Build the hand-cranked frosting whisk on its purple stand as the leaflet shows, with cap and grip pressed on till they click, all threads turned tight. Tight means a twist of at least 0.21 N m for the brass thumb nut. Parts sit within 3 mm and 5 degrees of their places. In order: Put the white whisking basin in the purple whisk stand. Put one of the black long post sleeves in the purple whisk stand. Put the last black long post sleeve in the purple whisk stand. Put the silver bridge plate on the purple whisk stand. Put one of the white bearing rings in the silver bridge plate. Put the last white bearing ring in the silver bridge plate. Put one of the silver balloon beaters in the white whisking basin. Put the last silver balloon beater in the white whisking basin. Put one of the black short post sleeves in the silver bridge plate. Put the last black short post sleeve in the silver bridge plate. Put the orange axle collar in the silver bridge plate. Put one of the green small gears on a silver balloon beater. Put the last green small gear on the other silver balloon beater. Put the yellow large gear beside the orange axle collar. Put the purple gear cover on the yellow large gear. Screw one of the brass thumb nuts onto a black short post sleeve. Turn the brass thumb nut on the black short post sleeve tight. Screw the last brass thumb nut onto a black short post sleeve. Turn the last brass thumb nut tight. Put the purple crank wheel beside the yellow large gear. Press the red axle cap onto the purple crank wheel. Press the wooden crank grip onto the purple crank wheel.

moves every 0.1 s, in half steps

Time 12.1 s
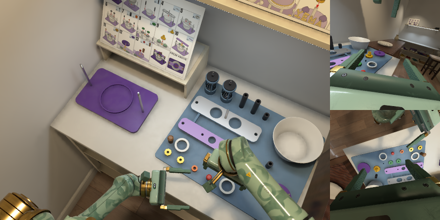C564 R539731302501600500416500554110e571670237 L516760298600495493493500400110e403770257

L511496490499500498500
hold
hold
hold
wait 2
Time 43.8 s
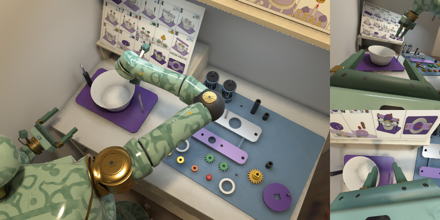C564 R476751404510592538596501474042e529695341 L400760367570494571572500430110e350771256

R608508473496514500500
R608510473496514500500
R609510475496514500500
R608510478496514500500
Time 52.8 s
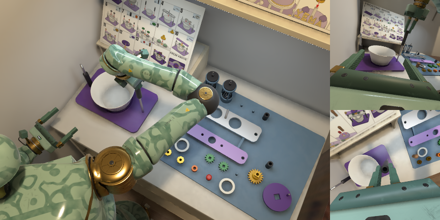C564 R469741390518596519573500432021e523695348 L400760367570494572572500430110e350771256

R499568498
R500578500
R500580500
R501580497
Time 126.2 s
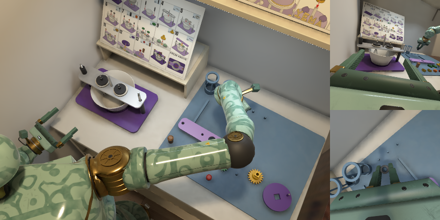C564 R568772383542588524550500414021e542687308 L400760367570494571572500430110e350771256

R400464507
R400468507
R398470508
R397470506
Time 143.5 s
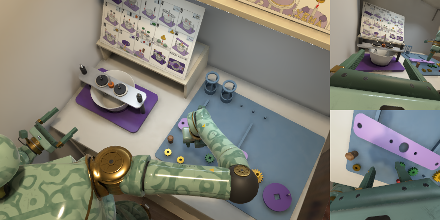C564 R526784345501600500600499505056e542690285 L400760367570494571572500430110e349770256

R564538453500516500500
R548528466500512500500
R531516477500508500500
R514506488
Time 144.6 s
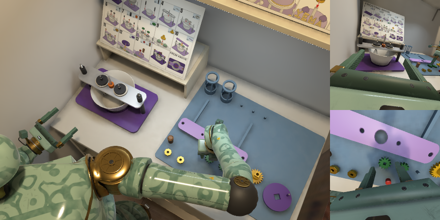C564 R537791336500600500600500495056e541691280 L400760367570494572572500430110e349770256

hold
hold
R500500500
hold
R500510500
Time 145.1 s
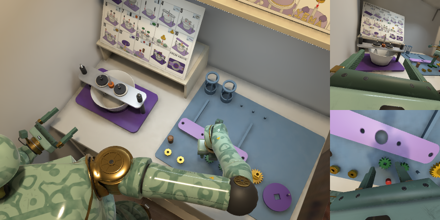C564 R537791336500600500600500495056e541691280 L400760367570494572572500430110e349770256

R500526500
R501534502e503520514
R501530502e502520512
R500520500
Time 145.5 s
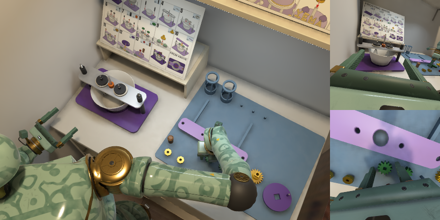C564 R537798337500600500600500495056e541694283 L400760367570494571572500430110e349771256

hold
hold
hold
R500500500500500500460
R500500500500500500460
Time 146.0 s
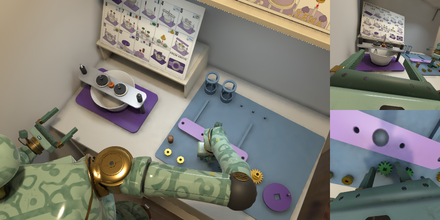C564 R537799337500600500600500495054e541695283 L400760367570494572572500430110e349771256

R500498500500500500460
R499498498500500500490
R497488499500500500490
R495468503500500500490
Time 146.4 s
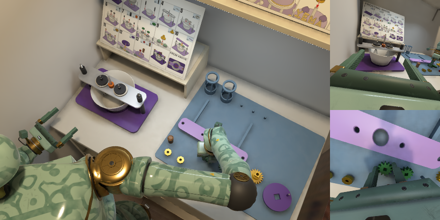C564 R537798337500600500600500495039e541694283 L400760367570494572572500430110e349771256

R481450512
R458442528
R439442543e503496519
R427446551500498500500
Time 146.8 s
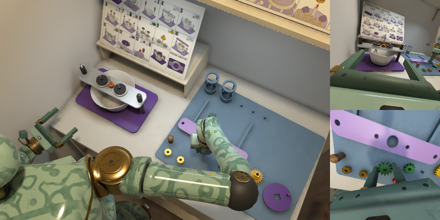C564 R529786342501600500600499495039e541691283 L400760367570494572572500430110e349771256

R424448553
R422450554
R422450554
R424450553498498501500
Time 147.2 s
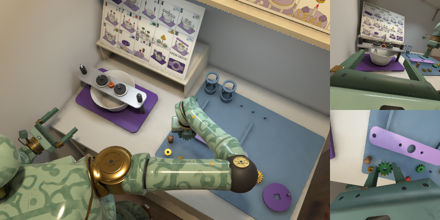C564 R512775354501600501600499495039e543691295 L400760367570494572572500430110e350771256

R424450553
R424450553
R424450553501498502500
R424450553
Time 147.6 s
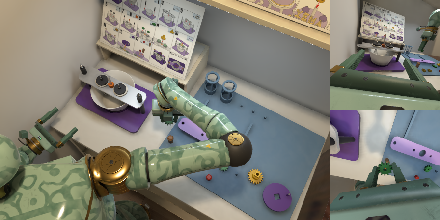C564 R495763366501600500600499497039e541692312 L400760367570494572572500430110e350771256

R423452551
R424452553500498500500
R422454554
R420458555e457490590
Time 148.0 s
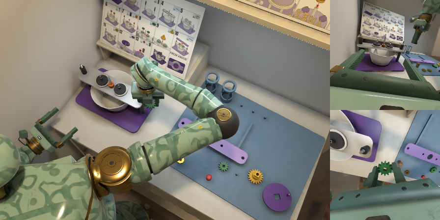C564 R478753378501600500600500498039e534693332 L400760367570494572572500430110e350771256

R419464556
R419472558
R415482558501498502500
R413488559
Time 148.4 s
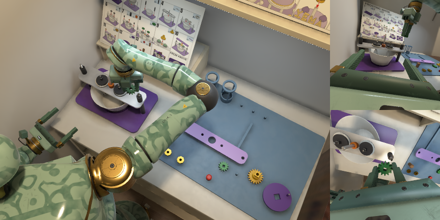C564 R460747391500600500600500498039e521691351 L400760367570494572572500430110e349771256

R414492560502498499500
R414496560
R416500559503498501500
R416506559
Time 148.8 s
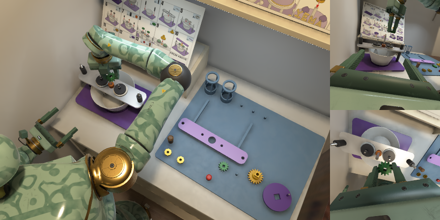C564 R441746404501600500600499499039e502690366 L400760367570494572572500430110e349771256

R427520551
R446542539
R470552525
R489544510
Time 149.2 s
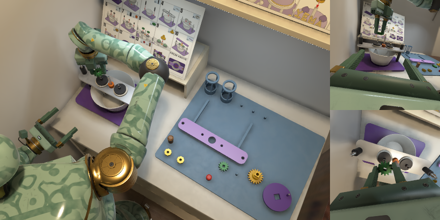C564 R428753413501600500600499500039e487694372 L399760367570494572572500430110e349771256

R499530503
R502514499500498500500
hold
hold
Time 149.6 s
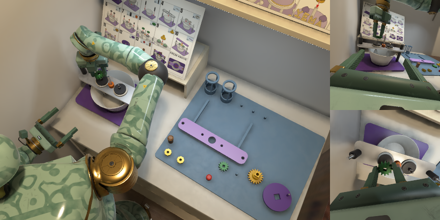C564 R428757413501600501600499500039e487696372 L400760367570494572572500430110e349771256

hold
hold
R502498499
hold
R501500497
R501500497
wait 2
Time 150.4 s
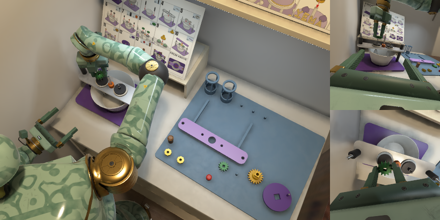C564 R428757413501600501600499500039e487696372 L400760367570494572572500430110e349771256

R501504502
R500510504
R499514503
R500516500
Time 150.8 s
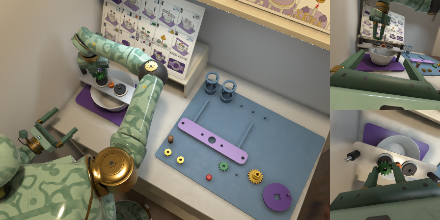C564 R428760414501600500600499501039e487697372 L400760367570494572572500430110e349771256

R500516500
R500516500
R500516500
R500516500
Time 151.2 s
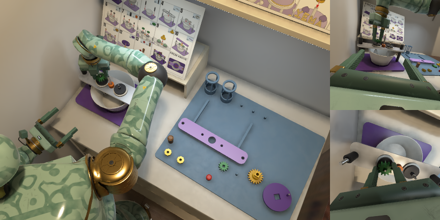C564 R428763414501600500600499501039e486699372 L400760367570494572572500430110e349771256

R500516500
R500514500
hold
hold
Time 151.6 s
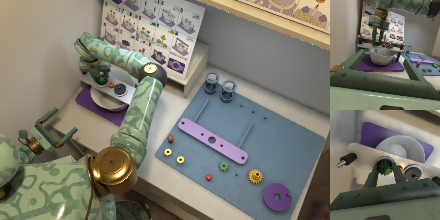C564 R428766414501600501600499501039e486701372 L400760367570494572572500430110e349771256

R501500497500502500513
hold
R500500500500500500500
hold
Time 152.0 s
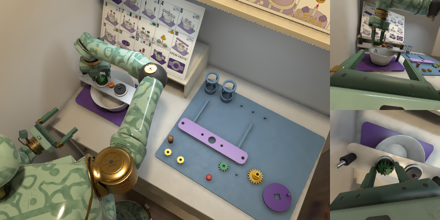C564 R428766414501600501600499500052e486701372 L400760367570494572572500430110e349771256

R499496498
R499476498
R502452499
R502432499500502500500
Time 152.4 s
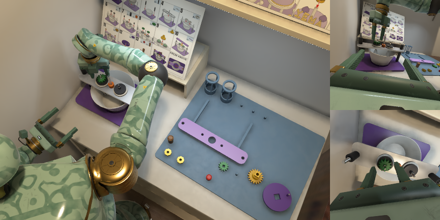C564 R429759414501600501600499500052e487698372 L400760367570494571572500430110e349771256

R504420495500504500500
R515430485
R532448474500502500500
R557468462500504500500
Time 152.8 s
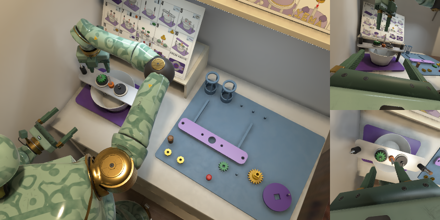C564 R434745410500600501600500497052e492690370 L399760367570494571572500430110e349771256

R574484451500504500504
R582496442498504501500
R587502437497504499500
R588508439497504499500
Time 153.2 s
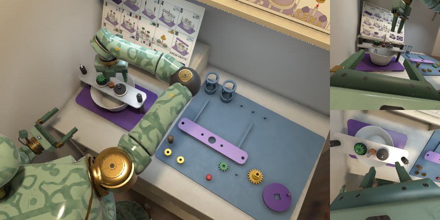C564 R452745397500600501600500494056e511690360 L400760367570494571572500430110e349771256

R588514439497504499500
R586520440497504499500
R583526439500504500500
R583534439500504500500
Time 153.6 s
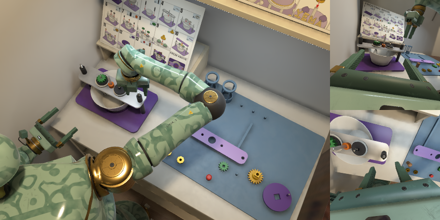C564 R470750384500600501600500491056e527692343 L400760367570494571572500430110e349771256

R582538442497504499500
R581540444497504499500
R580542445499504498500
R579542443499504498500
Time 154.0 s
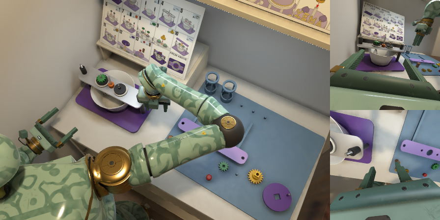C564 R488759372500600500599500488056e538693323 L400760367570494571572500430110e349771256

R579540443500504500500
R579540443500504500500e520498404
R579540443499504498500
R577540444499504498500
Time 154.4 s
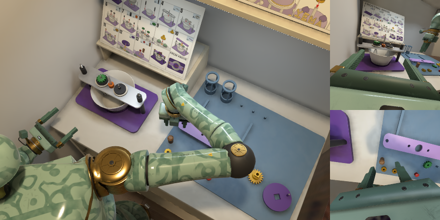C564 R506768359500600500599500485056e542692303 L400760367570494571572500430110e349771256

R579540443500504500500
R581540442500504500500e496492423
R581540442501506497500e493496429
R580540445e491496439
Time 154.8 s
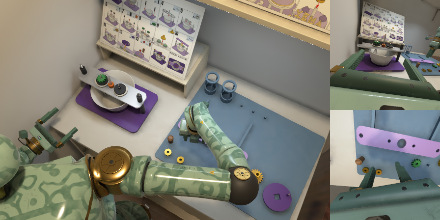C564 R523777346501600500598499482056e542690286 L400760367570494571572500430110e349771256

R580540445500504500500e490496446
R579540443500504500500e489500454
R577540444500504500500e491500464
R571536450500504500500e492506471
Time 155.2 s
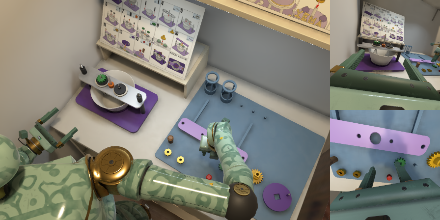C564 R541787334500600500598500479056e540690276 L400760367570494571572500430110e349770256

R565532455499504498500e493510477
R548524466
R531514477502502499500
R515506490
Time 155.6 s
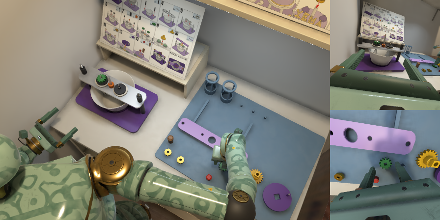C564 R550791328500600500597500478056e538692272 L400760367570494571572500430110e349771256

hold
hold
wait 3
R498498501
hold
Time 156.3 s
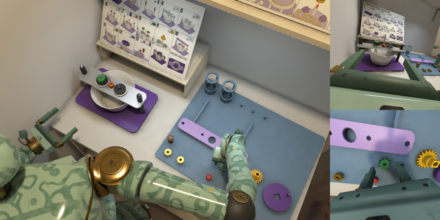C564 R550791328501600501597500477056e538692272 L400760367570494572572500430110e349771256

hold
hold
R500516500498500501500
R500534500
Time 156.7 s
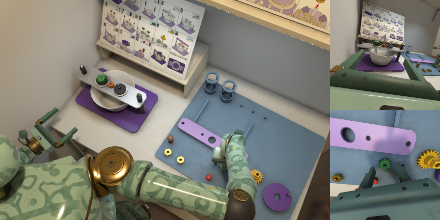C564 R550794328500600500597500477056e539692273 L400760367570494572572500430110e349771256

R498534501
R500524500
R500512500
R500504500
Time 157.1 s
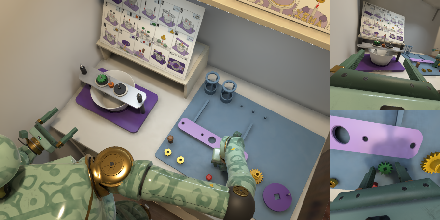C564 R550799328500600500597500478056e539695275 L400760367570494572572500430110e349771256

hold
hold
R499498498499500498460
R499498498499500498460
R500500500500500500460
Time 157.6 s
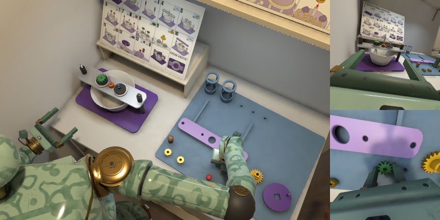C564 R550799328501600499597499477039e539695275 L400760367570494572572500430110e349771256

R500500500500500500490
R500496500500500500490
R496478502500502500490
R490458507e496482484
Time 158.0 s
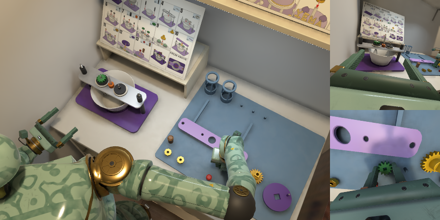C564 R550797328501600499597499477039e539694275 L400760367570494572572500430110e349771256

R468446521500504500500e497484490
R445444537500506500500
R431448549500506500500
R423454556
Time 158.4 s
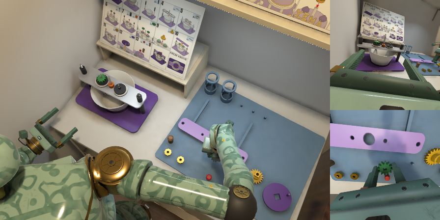C564 R539785336501600500596499473039e539690275 L400760367570494572572500430110e349771256

R421456557501504502500
R423456556501506502500e510506545
R421456557498506501500e511512548
R421454557498506501500
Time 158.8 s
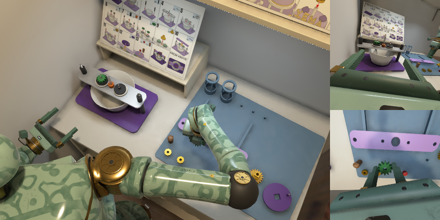C564 R522775348501600500595499469039e542691285 L400760367570494572572500430110e349771256

R423456556500506500500
R422456554501506502500
R420454555501506502500
R423454556500506500500
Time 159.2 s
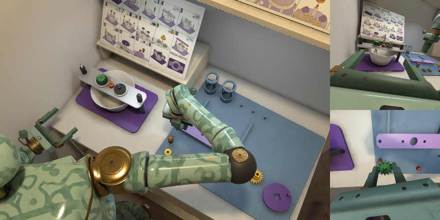C564 R505765361501600500594499465039e542692302 L400760367570494572572500430110e349771256

R423456556500506500500
R421456557501506502500
R423456556499506503500
R423458556501506502500
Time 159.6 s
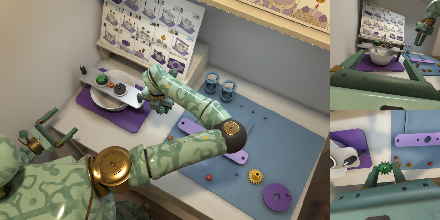C564 R488755373500600500592500460039e538693322 L400760367570494572572500430110e349771256

R421462557500506500500
R419468558500504500500e452492595
R416478559501504502500
R414488560503506501500
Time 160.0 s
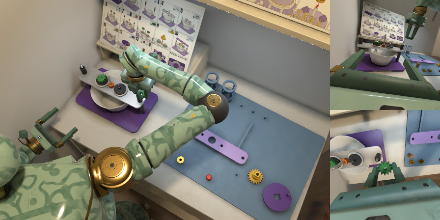C564 R470748386500600500590500456039e528692343 L400760367570494572572500430110e349771256

R414498560502506499500
R418506558500506500500
R427524551501506502500
R444538540503506501500
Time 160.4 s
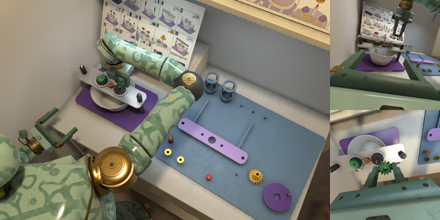C564 R452750399501600500588499452039e512693359 L399760367570494572572500430110e349771256

R469540523
R488534508503502501500
R500520500
R502506499
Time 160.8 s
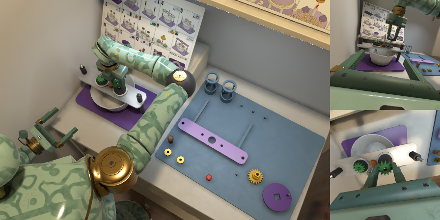C564 R448757402501600501587500450039e508696362 L400760367570494572572500430110e349771256

hold
hold
R502506499498500501500
R502512499
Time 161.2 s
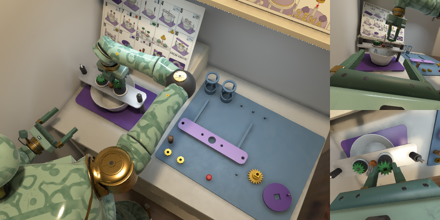C564 R448758402500600500587500450039e508696362 L400760367570494572572500430110e349771256

R500514500
R499514498
R499514498
R499516498
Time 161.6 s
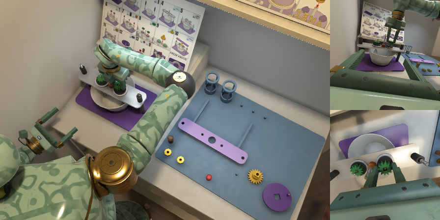C564 R448761402500600500587500450039e507698362 L400760367570494572572500430110e349771256

R500516500
R500516500
R501514497
R502512499
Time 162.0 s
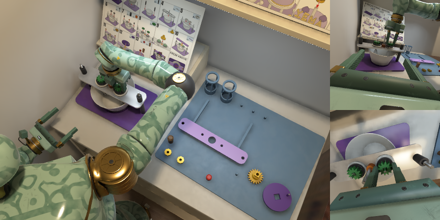C564 R448765402500600500587500450039e507700362 L400760367570494572572500430110e349771256

R500508500
hold
hold
hold
R500500500500500500513
